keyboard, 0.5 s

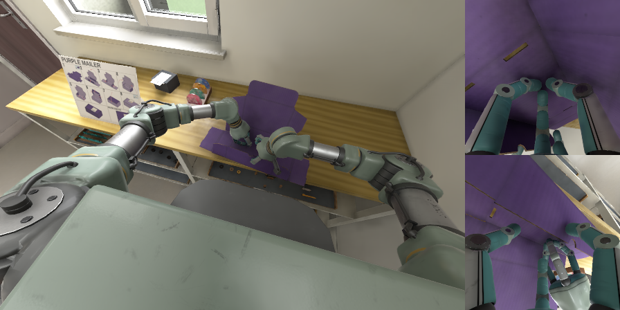R 126 591 368, -13 90 42, -97 -21 15, 76, tips 0 -46 147, 41 24 147, -38 22 147. L 71 642 455, 38 93 -3, 40 -13 91, 10, tips 0 15 147, 9 -5 144, -12 -7 147. Base. Head 15 59. Camera 660, 0 86 51, 100 0 0

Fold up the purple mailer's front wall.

R> d4 f7 w10 x15 index -3 -1 -1 L> z30 index 2 -1 -1
